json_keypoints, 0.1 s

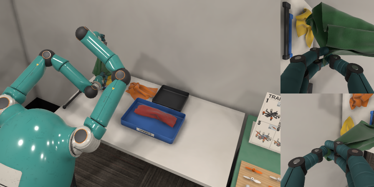R 634 -8 384, 78 -1 -62, -62 2 -78, 0, tips 0 -6 146, 12 3 147, -12 4 148. L 603 -25 178, 94 22 -25, 24 6 97, 0, tips 0 2 145, 12 -5 147, -12 -2 146. Base. Camera -546 -745 1163, 71 29 -64, 42 -91 5
{"right": {"points": [540.1, -7.6, 458.7, 640.3, -8.5, 391.9, 627.9, -8.0, 376.2], "thumb": [0.0, -6.3, 145.7], "index": [11.5, 3.2, 147.0], "middle": [-11.5, 4.0, 147.8]}, "left": {"points": [490.1, -51.1, 207.5, 605.7, -24.5, 187.2, 600.9, -25.7, 167.9], "thumb": [0.0, 1.7, 145.3], "index": [11.5, -5.3, 146.9], "middle": [-11.5, -1.6, 146.4]}, "base": [0.0, 0.0, 0.000]}

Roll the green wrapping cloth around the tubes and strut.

{"right": {"points": [542.3, -15.8, 458.7, 642.4, -17.6, 391.9, 630.0, -17.0, 376.3], "thumb": [0.0, 20.7, 129.0], "index": [11.5, -17.8, 135.4], "middle": [-11.5, -20.1, 134.8]}, "left": {"points": [475.3, -48.3, 218.5, 591.1, -25.0, 194.8, 585.7, -26.3, 175.6], "thumb": [0.0, -24.2, 128.1], "index": [11.5, 16.4, 135.5], "middle": [-11.5, 18.9, 134.7]}, "base": [0.0, -0.2, 0.000]}
